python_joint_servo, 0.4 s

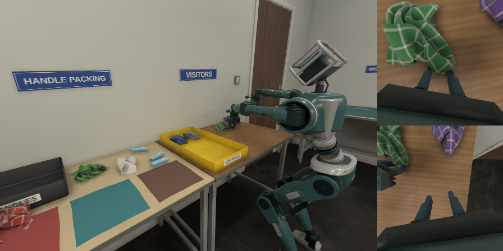R joints 92 41 -83 86 -94 89 31, 554 -206 913, 17 5 -98, 26 -97 -1, 40. L joints 88 -4 -104 41 -87 63 21, 635 -35 795, 26 -13 -96, -43 -90 1, 36. Torso joints 287. Base. Camera -278 1157 1287, 75 -58 -30, -62 -79 -2
right.servo_j([1.608, 0.710, -1.452, 1.506, -1.636, 1.560, 0.533])
right.gripper.move(0.040)
left.servo_j([1.532, -0.075, -1.811, 0.713, -1.511, 1.107, 0.363])
left.gripper.move(0.036)
torso.move(0.287)
base.move(0.000, 0.000, 0.000)

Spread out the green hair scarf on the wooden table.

right.servo_j([1.608, 0.709, -1.452, 1.504, -1.636, 1.560, 0.531])
left.servo_j([1.528, -0.075, -1.811, 0.711, -1.512, 1.099, 0.366])
left.gripper.move(0.017)
